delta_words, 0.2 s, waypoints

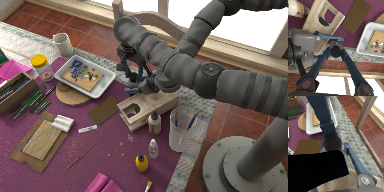R -76 874 641, -56 71 42, 60 -1 80, 58. L -72 802 638, 0 100 0, -86 0 50, 35. Camera 1699, -3 83 56, 100 4 0

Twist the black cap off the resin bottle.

R right 0 tipaway 0 close 9 L up 1 ccw 36 close 35
